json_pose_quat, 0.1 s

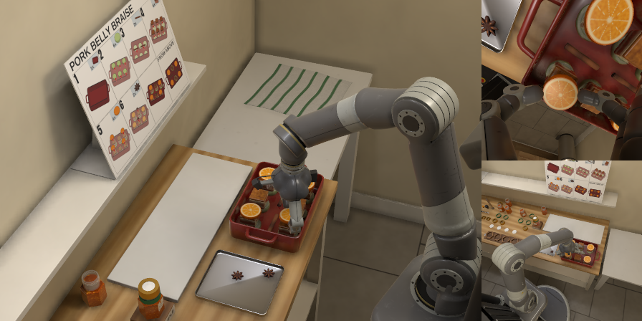R 501 -16 81, 2 -2 -100, 74 -67 3, 47, tips 0 -38 160, 30 117 164, 0 32 160, -30 118 162. Base. Camera -219 1076 1376, 48 -59 -65, -78 -62 -1
{"arm": {"position": [0.501, -0.016, 0.081], "rotation": [0.015, 0.913, 0.407, 0.007], "gripper": 0.047, "thumb": [0.000, -0.038, 0.160], "index": [0.030, 0.117, 0.164], "middle": [0.000, 0.032, 0.160], "ring": [-0.030, 0.118, 0.162]}, "base": [0.000, 0.000, 0.000]}

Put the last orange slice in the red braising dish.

{"arm": {"position": [0.501, -0.015, 0.068], "gripper": 0.043, "thumb": [0.000, -0.036, 0.160], "index": [0.030, 0.119, 0.161], "middle": [0.000, 0.029, 0.159], "ring": [-0.030, 0.117, 0.164]}}
